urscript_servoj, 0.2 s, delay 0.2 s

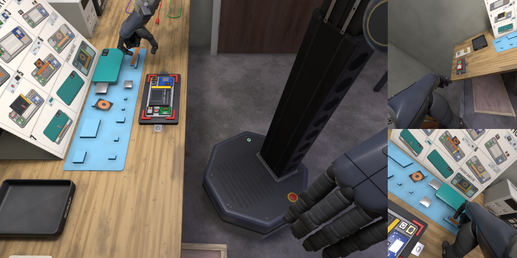R joints 82 64 -98 123 40 -87 67, 383 -294 904, -17 9 -98, 87 -45 -19, 38, tips 16 9 119, 15 80 113, 6 44 74, -10 40 66, -22 39 60. L joints -95 -66 144 125 79 -114 19, 335 358 1116, 0 0 -100, -100 0 0, 96, tips 15 12 123, 21 -106 124, 4 -106 125, -13 -107 122, -28 -104 102. Torso joints 589. Base. Camera 536 389 1420, -26 -53 -81, -89 45 -1
servoj([1.4280, 1.1251, -1.7097, 2.1418, 0.7014, -1.5271, 1.1778]) # right
rq_move(155) # right
set_thumb([0.016, 0.009, 0.119]) # right
set_index([0.015, 0.080, 0.113]) # right
set_middle([0.006, 0.044, 0.074]) # right
set_ring([-0.010, 0.040, 0.066]) # right
set_little([-0.022, 0.039, 0.060]) # right
servoj([-1.6551, -1.1579, 2.5218, 2.1747, 1.3842, -1.9817, 0.3241]) # left
rq_move(0) # left
set_thumb([0.015, 0.012, 0.123]) # left
set_index([0.021, -0.106, 0.124]) # left
set_middle([0.004, -0.106, 0.125]) # left
set_ring([-0.013, -0.107, 0.122]) # left
set_little([-0.028, -0.104, 0.102]) # left
set_torso([0.589])
set_base([0.000, 0.000, 0.0000])

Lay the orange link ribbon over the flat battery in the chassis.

servoj([1.5876, 1.1399, -1.7673, 2.1652, 0.6288, -1.4317, 1.1137]) # right
rq_move(216) # right
set_thumb([0.017, 0.026, 0.107]) # right
set_index([0.017, 0.065, 0.108]) # right
set_little([-0.021, 0.039, 0.060]) # right
servoj([-1.6562, -1.1597, 2.5227, 2.1733, 1.3851, -1.9821, 0.3249]) # left
set_base([0.000, 0.000, -0.0002])
